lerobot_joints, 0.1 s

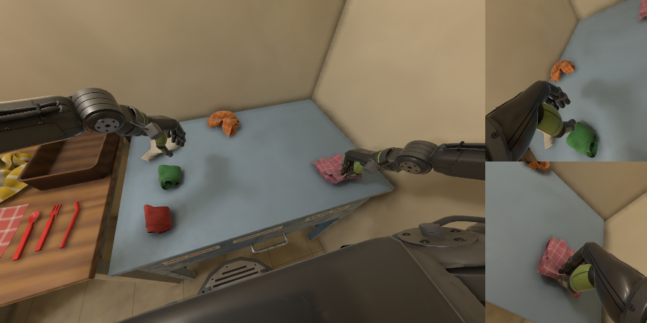R joints 27 109 -65 117 67 -16 31, 328 -475 863, -3 1 -100, 100 3 -3, 0, tips 14 35 125, 22 49 125, 4 50 126, -13 47 122, -28 48 110. L joints 109 42 -111 110 80 -45 34, 491 91 988, -1 0 -100, -77 64 1, 33, tips 15 -23 124, 21 -71 125, 4 -71 125, -12 -71 121, -28 -74 109. Torso joints 413. Base. Head -15 52. Camera 94 -21 1375, 59 -16 -79, -26 -97 0
{"right_j1.pos": 26.5, "right_j2.pos": 109.1, "right_j3.pos": -65.2, "right_j4.pos": 117.4, "right_j5.pos": 67.4, "right_j6.pos": -15.9, "right_j7.pos": 30.8, "right_grip.pos": 0, "right_thumb_x.pos": 14.3, "right_thumb_y.pos": 35.3, "right_thumb_z.pos": 124.6, "right_index_x.pos": 21.7, "right_index_y.pos": 49.1, "right_index_z.pos": 125.3, "right_middle_x.pos": 4.4, "right_middle_y.pos": 49.8, "right_middle_z.pos": 126.2, "right_ring_x.pos": -12.8, "right_ring_y.pos": 47.1, "right_ring_z.pos": 121.7, "right_little_x.pos": -28.0, "right_little_y.pos": 48.4, "right_little_z.pos": 109.6, "left_j1.pos": 108.5, "left_j2.pos": 42.3, "left_j3.pos": -111.0, "left_j4.pos": 109.7, "left_j5.pos": 80.4, "left_j6.pos": -45.2, "left_j7.pos": 33.8, "left_grip.pos": 35, "left_thumb_x.pos": 15.1, "left_thumb_y.pos": -22.7, "left_thumb_z.pos": 124.2, "left_index_x.pos": 21.1, "left_index_y.pos": -71.2, "left_index_z.pos": 125.4, "left_middle_x.pos": 4.5, "left_middle_y.pos": -70.8, "left_middle_z.pos": 124.9, "left_ring_x.pos": -12.4, "left_ring_y.pos": -71.4, "left_ring_z.pos": 121.3, "left_little_x.pos": -27.7, "left_little_y.pos": -73.6, "left_little_z.pos": 109.3, "t1.pos": 412.8, "forward.pos": 0.0, "left.pos": 0.0, "turn_left.pos": 0.0, "pan.pos": -15.1, "tilt.pos": 52.1}

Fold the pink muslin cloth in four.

{"right_j1.pos": 30.9, "right_j2.pos": 109.5, "right_j3.pos": -72.5, "right_j4.pos": 118.6, "right_j5.pos": 58.1, "right_j6.pos": -13.0, "right_j7.pos": 37.7, "right_grip.pos": 0, "right_thumb_x.pos": 21.2, "right_thumb_y.pos": 80.1, "right_thumb_z.pos": 98.3, "right_index_x.pos": 17.5, "right_index_y.pos": 23.7, "right_index_z.pos": 111.1, "right_middle_x.pos": 4.9, "right_middle_y.pos": 35.8, "right_middle_z.pos": 118.1, "right_ring_x.pos": -12.7, "right_ring_y.pos": 47.6, "right_ring_z.pos": 121.7, "right_little_x.pos": -27.9, "right_little_y.pos": 48.4, "right_little_z.pos": 109.6, "left_j1.pos": 108.5, "left_j2.pos": 42.3, "left_j3.pos": -111.0, "left_j4.pos": 109.7, "left_j5.pos": 80.4, "left_j6.pos": -45.2, "left_j7.pos": 33.8, "left_grip.pos": 35, "left_thumb_x.pos": 15.0, "left_thumb_y.pos": -22.0, "left_thumb_z.pos": 124.3, "left_index_x.pos": 21.1, "left_index_y.pos": -71.5, "left_index_z.pos": 125.6, "left_middle_x.pos": 4.4, "left_middle_y.pos": -70.8, "left_middle_z.pos": 124.9, "left_ring_x.pos": -12.3, "left_ring_y.pos": -71.4, "left_ring_z.pos": 121.3, "left_little_x.pos": -27.1, "left_little_y.pos": -74.0, "left_little_z.pos": 109.2, "t1.pos": 412.7, "forward.pos": 0.0, "left.pos": 0.1, "turn_left.pos": 0.0, "pan.pos": -15.2, "tilt.pos": 52.1}
